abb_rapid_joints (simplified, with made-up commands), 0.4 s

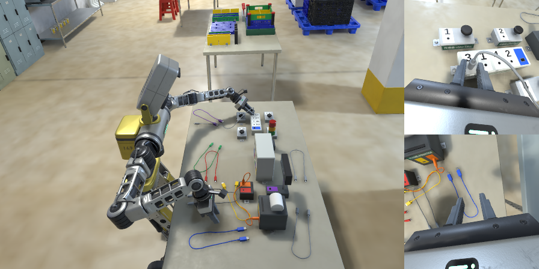R joints 105 95 -85 115 -90 90 20, 373 -441 238, 33 0 -94, 0 -100 0, 34. L joints 42 59 -31 41 -68 54 -68, 570 562 64, 75 -28 -60, -35 -94 1, 23. Torso joints 390. Base. Camera 442 -1187 1208, -10 79 -60, 99 8 -7
T_ROB_R: MoveAbsJ [104.6,95.4,-85.2,115.4,-89.7,89.9,19.8], v10, fine, tool0;
T_ROB_R: g_MoveTo 33.5;
T_ROB_L: MoveAbsJ [42.3,58.7,-30.9,41.2,-68.1,53.6,-67.8], v10, fine, tool0;
T_ROB_L: g_MoveTo 23.1;
Set_torso [390.0];
Set_base [0.0,0.0,0.0];

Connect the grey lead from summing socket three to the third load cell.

T_ROB_R: MoveAbsJ [104.6,95.4,-85.2,115.6,-89.7,89.9,19.8], v10, fine, tool0;
T_ROB_L: MoveAbsJ [38.9,61.1,-29.6,45.0,-66.3,52.2,-66.6], v40, fine, tool0;
Set_base [0.1,0.0,0.0];
